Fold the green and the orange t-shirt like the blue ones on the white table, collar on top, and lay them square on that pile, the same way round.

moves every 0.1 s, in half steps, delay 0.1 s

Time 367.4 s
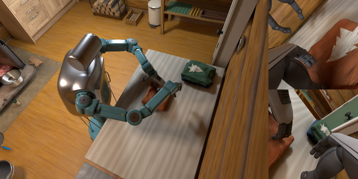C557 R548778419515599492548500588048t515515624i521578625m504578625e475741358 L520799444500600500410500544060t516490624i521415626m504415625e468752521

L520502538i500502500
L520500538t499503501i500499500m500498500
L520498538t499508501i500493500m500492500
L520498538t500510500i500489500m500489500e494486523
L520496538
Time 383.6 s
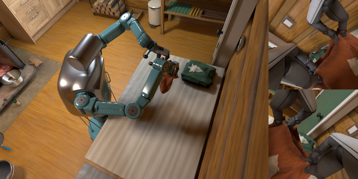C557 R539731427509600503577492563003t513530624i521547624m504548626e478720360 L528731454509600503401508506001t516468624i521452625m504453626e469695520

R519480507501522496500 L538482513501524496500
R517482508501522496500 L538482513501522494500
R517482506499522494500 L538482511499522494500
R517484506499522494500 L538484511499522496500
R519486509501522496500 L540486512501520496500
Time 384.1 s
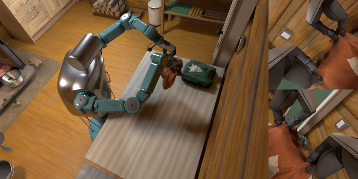C557 R544726428513599501588488546002t512530624i521546624m504549626e478715364 L539726457513599502404512527001t517468624i521452625m504453626e469697522

R519488509501522496500 L539488509501520496500
R517490506499520496500 L535490506499520496500
R513492505499518496500 L532494506499518496500
R511494507501514496500 L525494506501514496500
R509498504501510496500 L519496505501510496500
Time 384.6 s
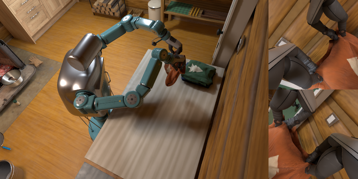C557 R548723430516599499595485529002t512530624i521546624m504549626e478711371 L549723459516599499411515544001t517468624i521452625m504453626e471700521

L510498500
hold
hold
hold
hold
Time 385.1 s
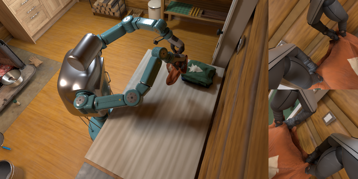C557 R550723431518598498595483525002t511530624i521546624m504549626e478711372 L551723460518598499413516547001t517468624i521452625m504453626e472701520

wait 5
B501503498
B503510494
B505519490
R501500504 B508528486
B511536481
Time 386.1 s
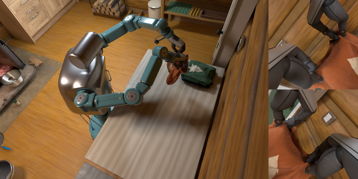C557 R551723433518598498596483523002t511530624i521546624m504549626e479711375 L553723462518598499415516549001t517468624i521452625m504453626e474701522

B513543476
B515549473
B516555471
B518559468
Lt503462482 B519562466
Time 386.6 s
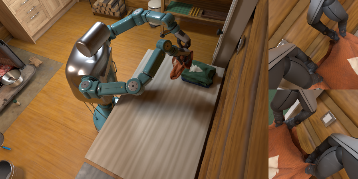C557 R559723442518598496598483513002t511530624i521546624m504549626e481711391 L564723471518598497420516558001t517468624i521452625m504453626e490701538

B520564465
B520565465
B520564465
B519562466
B518559468
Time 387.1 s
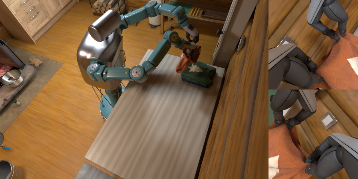C557 R570723454517598494599483500002t511530624i521546624m504549626e486711413 L579723482517598494428516568001t517468624i521452625m504453626e515701558

B517555470
B515550473
B513544476
B511537480
B509529484
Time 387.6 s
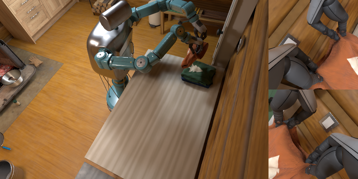C557 R581723462516598492598483489002t511530624i521546624m504549626e493711431 L593723488516598493436516575001t517468624i521452625m504453626e538701571

B506521489
B503512493
hold
hold
hold
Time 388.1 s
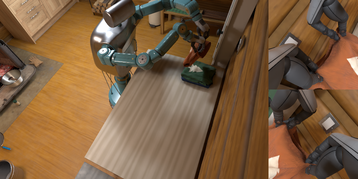C557 R584723463516598492598483486002t510530624i521546624m504549626e496711437 L596723490516598492438516577001t517468624i521452625m504453626e546701575

hold
hold
hold
hold
hold
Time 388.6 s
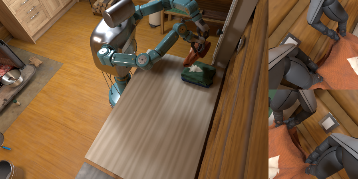C557 R584723463516598492598483486002t510530624i521546624m504549626e496711437 L596723489516598492438516577001t517468624i521452625m504453626e546701575

hold
hold
hold
hold
hold
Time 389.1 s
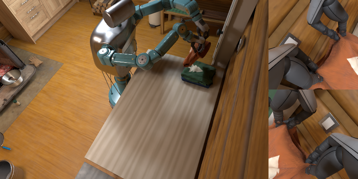C557 R584723463516598492598483486002t510530624i521546624m504549626e496711437 L596723490516598492438516577001t517468624i521452625m504453626e546701575

hold
hold
R500502500 L500502500
R502514500e509528504 L500514498e510538492
R502532499e519562507 L502532499e520576486
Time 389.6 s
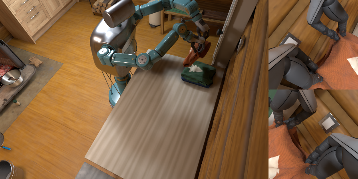C557 R584723463516598492598483486002t510530624i521546624m504549626e496711437 L596723489516598492438516577001t517468624i521452625m504453626e546701575

R504552499500500502500e523582508 L506552499501500502500e525598483
R504558499e521586505 L504556499e522598485
R500548500e520576503 L500550500e520586486
R498540500e519568505 L498540500e517576488
R498536500e519566507 L498536501e516574485
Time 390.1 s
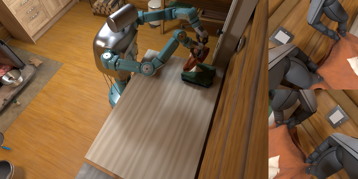C557 R584736463515598492598484487002t510530624i521546624m504549626e501730438 L597736489515599492438515577001t517468624i521452625m504453626e551724572

R498528501e520560509 L498528501e515570481
R497512503e518542512 L496512501500500498500e511552480
R498498501e510518511 Le505526487
L498494501
hold
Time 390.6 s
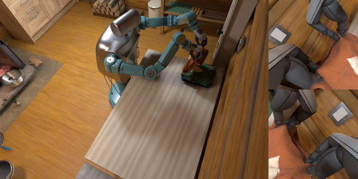C557 R584740463516598492598483487002t510530624i521546624m504549626e505742440 L596740489516598492438516577001t517468624i521452625m504453626e555738568

R500504500
hold
hold
hold
hold
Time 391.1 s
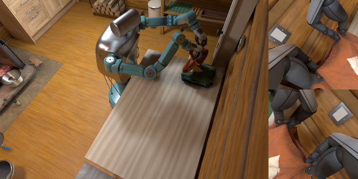C557 R584740463515598491598484487002t510530624i521546624m504549626e505742440 L596740490516598492438516577001t517468624i521452625m504453626e555738568

hold
hold
hold
R502506500500500498500 L500506502
R501512502e496504491 L501514502
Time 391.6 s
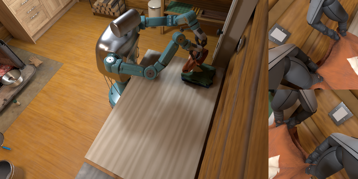C557 R584740463515598491598484487002t510530624i521546624m504549626e505742440 L596740490516598492438516577001t517468624i521452625m504453626e555738568

R503520505e495504488 L503522505
R502524507e496506491 L504526507
R505530505502500500500e495508488 L504530507
R505532503e496506485 L507530506500500502500
R503532503e497510489 L505530503
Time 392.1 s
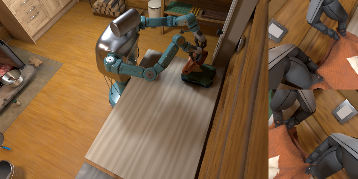C557 R585746465516598492598483486002t510530624i521546624m504549626e504744438 L597746491516598492438516577001t517468624i521452625m504453626e555742570

R504530501 L506530499
R509526498 L509526496
R514526493 L514526493
R521524489 L521524491
R524524487 L523524489
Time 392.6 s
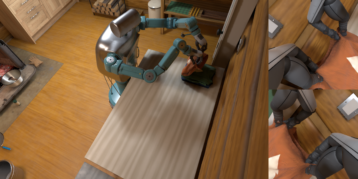C557 R587753464516598492598483486002t510530624i521546624m504549626e503747436 L600753491515599492438516577001t517468624i521452625m504453626e555746571

R526522488 L526524488
R526524488 L526524488
R524524487 L524524487
R521524489502500500500 L521524489
R519526490501500502500 L519526490501500502500
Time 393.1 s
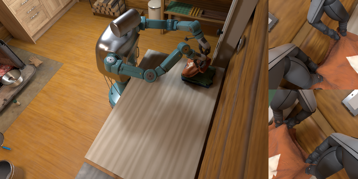C557 R594760461516598493598483486002t510530624i521546624m504549626e504749438 L607760487515599492438515577001t517468624i521452625m504453626e554748567

R518526492 L519526490
R518528492501500502500 L518526492
R518528492 L518528492500500502500
R516528492 L516528492501500502500
R514528491501502502500 L514528491
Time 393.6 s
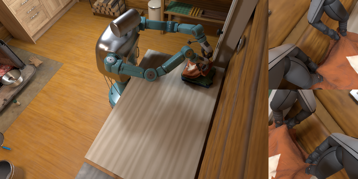C557 R599767459514599494598486486002t510530624i521546624m504549626e505750441 L611767485513599493438514577001t517468624i521452625m504453626e553749563

R512530493 L512530493501500502500
R512530495501500502500 L512532495
R512532495e501498502 L512532495501500502500
R511530497501500502500e502492500 L512530495
R509528496e502494500 L509528496501500502500
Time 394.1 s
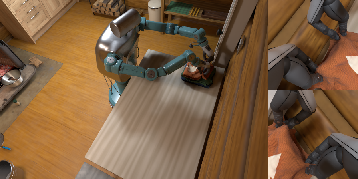C557 R602775457511599495598488486002t510530624i521545624m504549626e505750443 L615775483511599494437511577001t517468624i521452625m504453626e553751559

R507526496e501498502 L507528498
R505520497e500500500 L505522497
R502516499501500502500e501496502 L502516499
hold
R502502499500500500500
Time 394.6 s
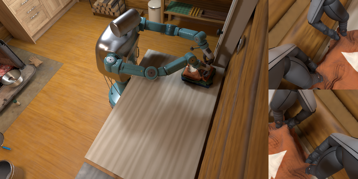C557 R603781456509599496598490486002t510530624i521545624m504549626e505749443 L616781482510599495437510577001t517468624i521452625m504453626e552752557

L500500500500500502500
R500500500
hold
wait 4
R498504500 L500504500502502500500
R498508501501500502500 L500508502
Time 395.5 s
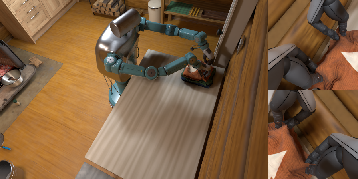C557 R603781456510599496598490486002t510530624i521545624m504549626e505749443 L616781482509599495437510577001t517468624i521452625m504453626e552752557

R498512501501500504500 L500510502501500502500
R498514501501500504500 L499514504503500505500
R498516501501500504500e500494500 L498514501503500505500
R498516500503500505500e500492498 L499516504
R498514500503500505500e500494500 L499516504503500503500
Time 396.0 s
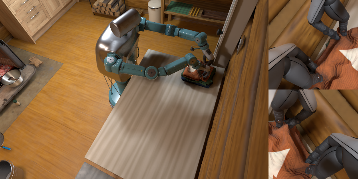C557 R603784457507600497599493486002t510530624i521545624m504549626e506749444 L616784483506600497438506578001t517468624i521452625m504453626e551752556

R498516501e500500500 L499516504503500505500
R498514501501500504500e499498504 L498512501
R496512499e500498500 L499512504501500502500
hold
L500504500
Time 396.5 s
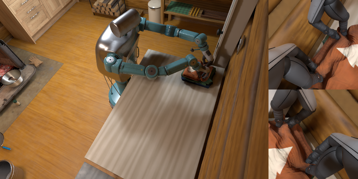C557 R602787457503600498599496486002t510530624i521545624m504549626e506748444 L615787484504600498437504578001t517468624i521452625m504453626e551753555

hold
R500504500
hold
hold
hold
hold
hold
R500502500
hold
hold
L500502500
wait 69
R500502498t508536485i497481489m502487492 Lt502464484i496523488m501511493
Rt506520494i499498498m501502498 L502502500t500481494i499505497m500495499
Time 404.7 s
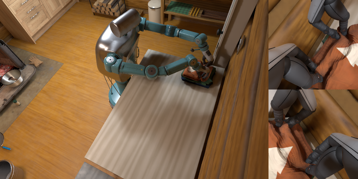C557 R602787457503600498599496486002t510530624i521545624m503549626e506748444 L615787484503600499437503578001t517468624i521452625m504453626e551753555

R503502497t505492501i501528504m501521501 L504502499t498510500i500478502m499476502
R505502497t504474501i501536502m500537499 L504502499t498527500i501465501m500461500
R505500497t503469500i499537499m501533498 L505502497t498532500i499464499m500467499
R505500497t502473498i498527495m500519498 L505500497t499528498i498471496m501480498
R505502497t501482497i499511498 L505500497t500518497i498481495m500489498
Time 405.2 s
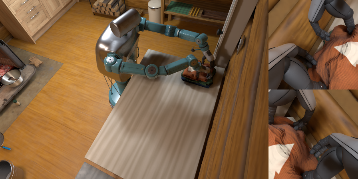C557 R602787456503600498599497486062t515509625i521585626m504586625e506747445 L616787483503600499437503578061t515492625i521416626m504415626e551752554

R505502497i500501500m500501500 L507502498t500511498m500497500
R504500499t500493498i501496501 Lt500499500i500503501m500502500
R504500499t500509501i500491501m500497500 L505500497t501484502i501515503m500506500
R505502497t500521502i500487500m500494500 L505500497t501471501i501522503m500509500
R505502495t500529500i500484499m500492499 L505502497t502467498i500523500m500510499
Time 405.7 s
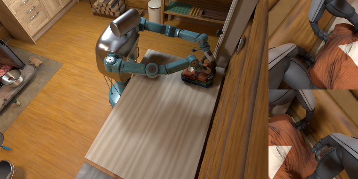C557 R604787456503600498599497486070t516501623i521585625m504587625e507746447 L617787483503600499437503578066t515495624i521413625m504413625e550751552

R505502497i500488499m500493499 L506502499t501480498i500514499m500509499
R504502499t500511499m500493500 L506502499i500509498m500510499
R505502497t500502500i500496500m500492500 L504502499t500499500i500505499m500508500
Rt500499500 L505502497t500502500i500502500
R505502497t500498500m500495500 L505502497t499502501i500501501m500504501
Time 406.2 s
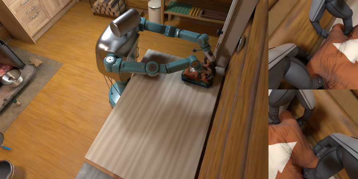C557 R605788455503600498599497486034t516524624i521570624m504575624e507745450 L619788483503600499437503578028t516473623i521432624m504427624e550750550

R505502497 L505502497t499502501i500500501
R505502497t500499501i500500501 L506502499
Rt499499501 Li500501500m500502500
Lm500502500
Ri500499500m500498501 L500504500
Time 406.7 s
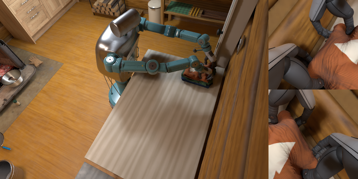C557 R606788454503600498599497486036t516520624i521569625m504572625e508744452 L620788482503600499437503578030t516476624i521432625m504430625e549748548

R500504500
Rt500501500m500498500 Lt500499500
Ri500499500
hold
Rm500499500
Rt499501500
Lt499500500
Rm500499500
hold
Rt500502500
Ri500499500 Lt500499500
Rm500499500
Rm500498500
hold
Ri500499500
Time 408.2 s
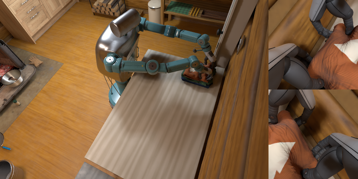C557 R605788454503600498599497486032t516521625i521567625m504569626e508744452 L619788482503600499437503578030t516477625i521432625m504431625e549748548

hold
hold
Rt499502500
hold
Ri500499500m500498500
hold
Rt499502499
Ri500499500
Rt500503499
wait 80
R502498499t499501500 L500498500i500499501
R502496499t499496501i500506501m500505500 L500496500t500505500i500494501m500495500
R500492500499500498500t499487501i500517501m500515500 L500492500499500498500t499513500i500485500m500486500
R500490500t500483500i500522500m500520500 L500490500t500517500i500481500m500482500
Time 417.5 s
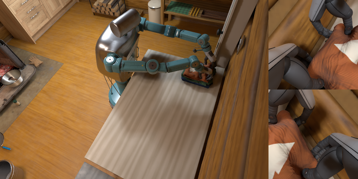C557 R606788454503600498599497486029t516522624i521566625m504568626e508743453 L619788482503600499437503578031t516477625i521431626m504430625e549748548

R500486500499500498500t500485499i500517499m500515499e496494481 L500486500499500498500t500515500m500486500
R500480502t500489499m500508499e494488482 L500480500
R498478500499500498500t500495499e496490483 L500478500499500498500t500503500
R500476502t500499500e495488488 L500476500497500497500
R500474502500500498500t500501500e494484490 L500474502
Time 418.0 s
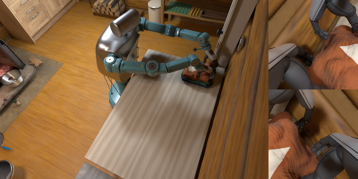C557 R606784454505600497599494486072t515503624i521589625m504589625e507742448 L620784482506600498438505578070t515496625i521412626m504411626e550748550

R500470502499500498500e496480491 L498472501
R496468499t500501500e496476491 L496466501500500498500
R496466501500500498500e497476489 L496468501
R495468503e497478489 L497468503
R493470502 L493470502
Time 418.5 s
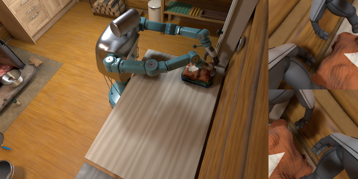C557 R605776454507600496599492486071t515504624i521589625m504589625e507737445 L619776483507600497438507578070t515496625i521411626m504411626e551746552

R489472503501500502500 L490470506500498502500
R484472506501500504500 L485472511501498504500
R478472507501500504500 L482472514501496504500
R472472506501500504500 L477474517503498505500
R466472506503500505500 L471474520503498505500
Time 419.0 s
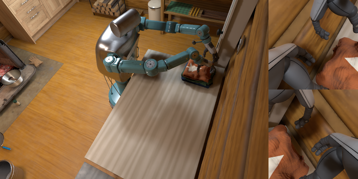C557 R601768456505600497599494486071t515504624i521589625m504589625e505733442 L616768485505600497436506577070t515496625i521411626m504411626e552743555

R461474509 L467474525
R456476510503500505500 L464476528501498502500
R454476512 L462476528501496504500
R454478512501500504500 L462478528503496505500
R456480510501500504500 L465482526503498505500
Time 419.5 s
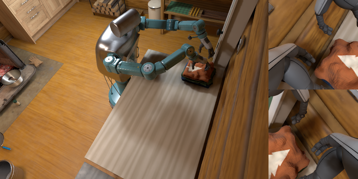C557 R591761458502600499599498486071t515504624i521590625m504589625e501730432 L607761491503600499434503575070t515496625i521411626m504411626e554745564

R465486508 L470486522
R474490506501500502500 L478490515
L487496509
R496498501
L500500500500500502500
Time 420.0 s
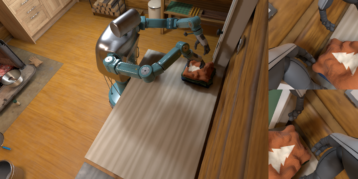C557 R583758460500600500599499486071t515504624i521590625m504589625e498729427 L600758496501600500433501575070t515496625i521411626m504411626e554746569

hold
hold
hold
R496502507499494498500t500498500i500502500m500502500 L503500495500504498500t500504500i500495500m500496500
R491504512497488497500t500493500i500507500m500507500 L506500491501510496500t500509500i500490500m500490500
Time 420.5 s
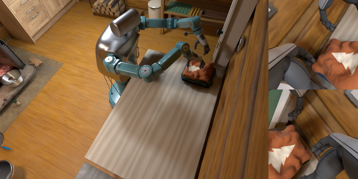C557 R582758460500600500599500486071t515504624i521590625m504589625e498729427 L600758496500600500434500575070t515496625i521411626m504411626e554746569

R486506517493482494500m500507500 L510502486499518496500t500511500i500491500m500488500
R484508523492478492500 L512502482499522494500i500492500
R483510529490474489500 L513504479498526491500
R481512528491470487500 L514506477498530491500t500501500
R483514529491468487500 L512508476498530491500
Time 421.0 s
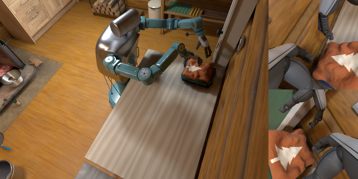C557 R579759465507600494600493503085t515497624i521596625m504596625e496731423 L603758492505600499446503584094t515507624i521398625m504398626e554745566

R485516527488468489500 L510506478498530489500
R490514526488468489500 L505508479498530489500
R492516525488470489500 L505508481498530491500
R495518521490470489500 L501510480498530491500
R499518520488468489500 L496510481498530489500
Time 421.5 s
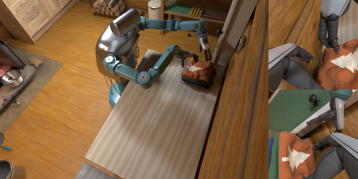C557 R576764473522597487592484535085t515497624i521596625m504597625e494735419 L605760486513599494475509597095t515508624i521398625m504398626e553745561

R506518520488470491500 L493512480500528490500
R510518519485472492500 L491514479502528490500
R512520519485474494500e508500510 L489514477502528490500
R513522522485474494500 L489516477502526490500
R514522520485474494500 L489518477502526490500
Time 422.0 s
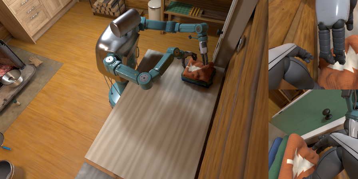C557 R578768478533593483578483560085t515497624i521596625m504597625e494738419 L603764480520598491502509600095t515508624i521398625m504398626e552745556

R512524517485474494500 L489520479503528488500
R511526515483474494500 L488522481503528488500
R507528512485474494500 L490522483502526490500
R504532509489478495500 L495522488502520492500
R502534507491484496500 L498522493501514494500
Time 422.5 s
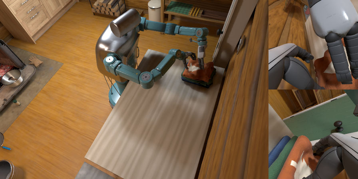C557 R581774481542588479563489577085t515497624i521596625m504597625e496740422 L601769475526596488525506597095t515508624i521398625m504398626e551746551

R503538505 L497524495500508498500
R501538502 L499522498
R500534502 L498518500
R500524502 L500514500
R500514500
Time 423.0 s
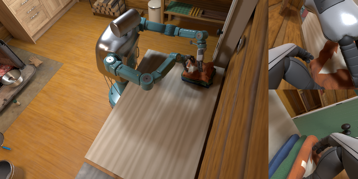C557 R582784483545587478557491582085t515497624i521596625m504597625e496745423 L600775474528595487531504595095t515508624i521398625m504398626e550748550

hold
hold
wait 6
R500502500
R500504500
hold
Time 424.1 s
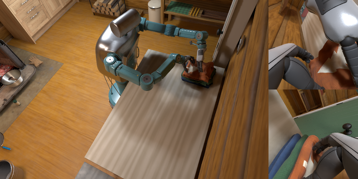C557 R582785482545587478557491582085t515497624i521596625m504597625e496746423 L601775474528595487531504595095t515508624i521398625m504398626e550749550

hold
R500502500
hold
R500502500
R500502500t501500501
R500504502
R497502503i501501500
R493502504
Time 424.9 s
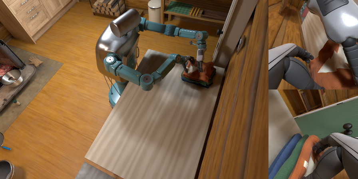C557 R582786482545587478557491582085t515496625i521596625m504597625e496747423 L601775474528595487531504595095t515508624i521398625m504398626e550749550

R491502502
R491502502i500499500m500499500
R493502504t500505501i499495501m500497500
R493502504t500510501i499492501m500496500
Rt500511501i500492501m500496500
